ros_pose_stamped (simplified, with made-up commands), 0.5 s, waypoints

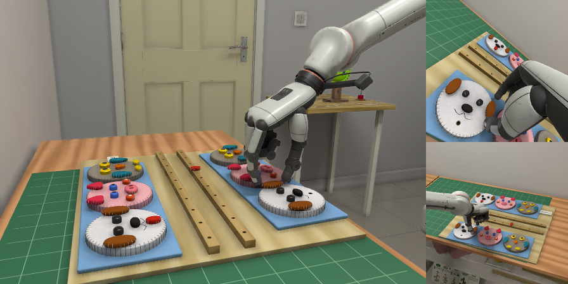R 572 -139 58, 4 0 -100, 100 4 4, 28, tips 21 32 177, 22 101 178, 9 61 105, -14 57 94, -30 56 84. Base. Camera 909 497 321, -30 -92 -26, -95 31 1
pose: {position: {x: 0.5721, y: -0.1389, z: 0.0585}, orientation: {x: 0.694, y: 0.720, z: 0.013, w: 0.015}}
gripper: {position: 0.0279}
thumb: {thumb_x: 0.0215, thumb_y: 0.0321, thumb_z: 0.1768}
index: {index_x: 0.0216, index_y: 0.1013, index_z: 0.1778}
middle: {middle_x: 0.0089, middle_y: 0.0613, middle_z: 0.1049}
ring: {ring_x: -0.0138, ring_y: 0.0572, ring_z: 0.0938}
little: {little_x: -0.0300, little_y: 0.0557, little_z: 0.0841}
base: {forward: 0.0000, left: 0.0000, turn_left: 0.000}

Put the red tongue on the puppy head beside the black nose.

pose: {position: {x: 0.6210, y: -0.2067, z: 0.0802}, orientation: {x: 0.703, y: 0.711, z: 0.009, w: 0.010}}
gripper: {position: 0.0215}
thumb: {thumb_x: 0.0215, thumb_y: 0.0380, thumb_z: 0.1762}
index: {index_x: 0.0212, index_y: 0.0966, index_z: 0.1773}
middle: {middle_x: 0.0088, middle_y: 0.0617, middle_z: 0.1050}
ring: {ring_x: -0.0148, ring_y: 0.0572, ring_z: 0.0938}
little: {little_x: -0.0299, little_y: 0.0557, little_z: 0.0851}
